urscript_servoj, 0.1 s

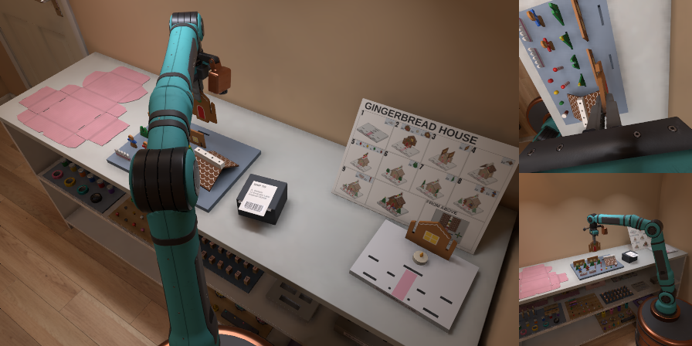R joints -17 12 79 0 88 126, 752 213 216, 0 1 -100, 95 -33 0, 5. Camera -227 -277 959, 66 21 -72, 25 -97 -5
servoj([-0.2965, 0.2137, 1.3816, 0.0078, 1.5403, 2.1996])
rq_move(243)

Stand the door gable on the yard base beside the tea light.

servoj([-0.2086, 0.1148, 1.5028, -0.0027, 1.5181, 2.1198])
rq_move(255)
